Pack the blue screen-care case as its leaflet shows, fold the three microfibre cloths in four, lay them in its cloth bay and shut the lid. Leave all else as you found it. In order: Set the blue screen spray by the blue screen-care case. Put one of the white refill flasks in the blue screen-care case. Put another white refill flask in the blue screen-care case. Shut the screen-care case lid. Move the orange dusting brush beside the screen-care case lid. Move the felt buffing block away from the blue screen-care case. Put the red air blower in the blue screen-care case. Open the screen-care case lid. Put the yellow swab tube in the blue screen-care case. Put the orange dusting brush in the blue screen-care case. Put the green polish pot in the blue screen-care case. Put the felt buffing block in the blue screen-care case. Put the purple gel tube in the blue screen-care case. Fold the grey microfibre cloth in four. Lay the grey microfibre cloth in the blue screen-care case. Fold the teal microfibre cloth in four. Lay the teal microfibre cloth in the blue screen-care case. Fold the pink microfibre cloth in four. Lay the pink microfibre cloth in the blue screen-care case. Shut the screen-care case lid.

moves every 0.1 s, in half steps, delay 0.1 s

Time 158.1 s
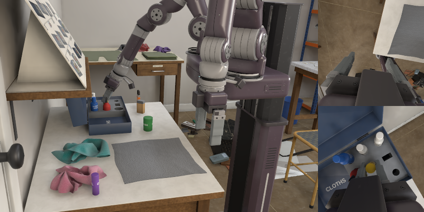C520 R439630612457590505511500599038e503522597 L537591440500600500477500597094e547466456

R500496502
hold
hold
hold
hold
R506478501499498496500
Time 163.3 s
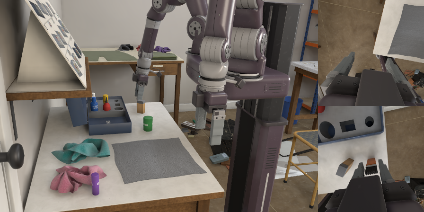C520 R479631633486599496475500597044e508510618 L537591441500600500477500597094e547466456

hold
R502498500500500500497
hold
R502498500500500500497
R500498500500500500497
R500498500500500500497
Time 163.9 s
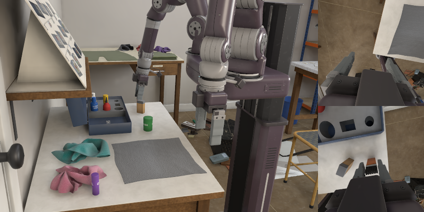C520 R479631633486599496475500597038e508510618 L537591441500600500477500597094e547466456

R502500500500500500497
R502500500500500502497
R502498500500500502497
R502498500500500500497
R500498500
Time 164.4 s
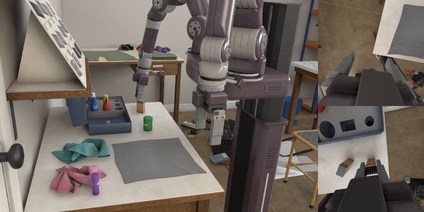C520 R479631633485599496475500597033e508510617 L537591441500600500477500597094e547466456

R500498500500500500497
hold
R502498500500500500497
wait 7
R502478500
R502456500
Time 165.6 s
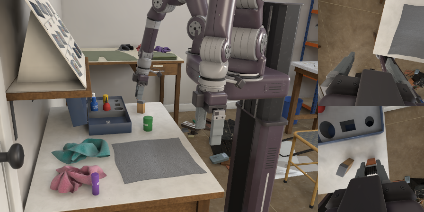C520 R479631633486599496475500597032e508510617 L537591441500600500477500597094e547466456

R500444500500500500497
R500444500
R500446498
R496450499
R479460497
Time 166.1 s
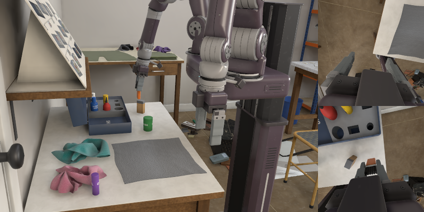C520 R479618632486599496475500597031e510499615 L537591440500600500477500597094e547466456

R458472495
R437484492
R422492489498502500500
R415496488
R415496488500502502500
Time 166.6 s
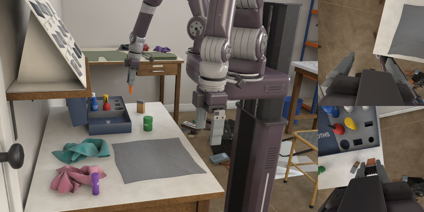C520 R466612631486599496476500597031e504495613 L537591441500600500477500597094e548466456

R417496488500502502500
R417494488
R417496488498502502500
R422500489
R447512493
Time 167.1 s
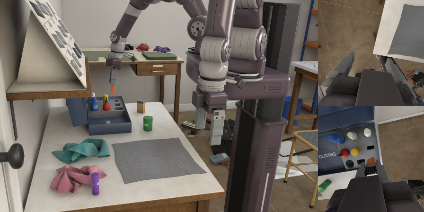C520 R444611628486599496478501597031e493501610 L537591440500600500477500597094e548466456

R473524498
R491534498
R500536498
R502524500
hold
